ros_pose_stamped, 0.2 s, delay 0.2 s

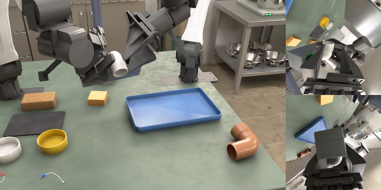R 231 -9 145, -49 70 -51, -83 -21 51, 50. L 294 60 193, 22 -87 -43, 52 -27 81, 51. Camera 899 -20 478, -84 15 -53, 18 98 0
right_pose: {position: {x: 0.2307, y: -0.0094, z: 0.1450}, orientation: {x: -0.607, y: 0.623, z: 0.487, w: 0.080}}
right_gripper: {position: 0.0497}
left_pose: {position: {x: 0.2940, y: 0.0600, z: 0.1930}, orientation: {x: 0.795, y: 0.293, z: -0.054, w: 0.529}}
left_gripper: {position: 0.0509}

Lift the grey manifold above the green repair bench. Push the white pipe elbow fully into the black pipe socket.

right_pose: {position: {x: 0.2310, y: 0.0077, z: 0.1335}, orientation: {x: -0.635, y: 0.612, z: 0.463, w: 0.090}}
right_gripper: {position: 0.0395}
left_pose: {position: {x: 0.3183, y: 0.1073, z: 0.2423}, orientation: {x: 0.778, y: 0.324, z: -0.006, w: 0.538}}
left_gripper: {position: 0.0507}
